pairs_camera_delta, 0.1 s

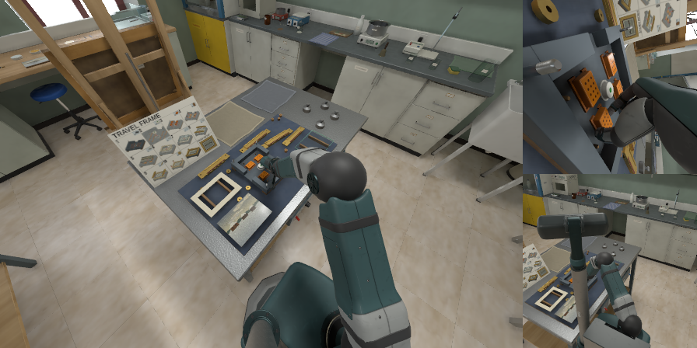R 55 -37 908, 34 16 93, -76 -54 37, 14, tips 15 28 124, 15 69 125, 6 45 63. Base. Head 41 55. Camera 771, 0 -57 -82

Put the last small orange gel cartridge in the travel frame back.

position x=+0 y=+0 z=+1 rotation rx=-0.1 ry=+0.1 rz=+0.0 grip=+3 thumb thumb_x=+0 thumb_y=-3 thumb_z=+0 index index_x=+0 index_y=+3 index_z=+0 middle middle_x=+0 middle_y=+0 middle_z=+0 | base forward=+0 left=+0 turn_left=+0.0 | head pan=-0.1 tilt=+0.0
